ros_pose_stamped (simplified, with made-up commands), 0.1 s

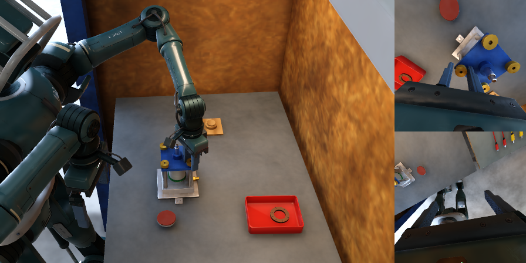R 299 -186 366, 0 0 -100, 0 -100 0, 110. L 437 186 135, 0 0 -100, -68 73 0, 32. Base. Camera 610 -768 1105, -12 74 -66, 98 17 2
right_pose: {position: {x: 0.2990, y: -0.1863, z: 0.3656}, orientation: {x: -1.000, y: 0.000, z: 0.000, w: 0.000}}
right_gripper: {position: 0.1100}
left_pose: {position: {x: 0.4373, y: 0.1859, z: 0.1353}, orientation: {x: 0.365, y: -0.931, z: 0.001, w: 0.002}}
left_gripper: {position: 0.0323}
base: {forward: 0.0000, left: 0.0000, turn_left: 0.000}

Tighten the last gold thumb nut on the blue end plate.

left_pose: {position: {x: 0.4373, y: 0.1859, z: 0.1349}, orientation: {x: 0.365, y: -0.931, z: 0.001, w: 0.002}}
left_gripper: {position: 0.0000}
base: {forward: 0.0001, left: -0.0001, turn_left: 0.000}
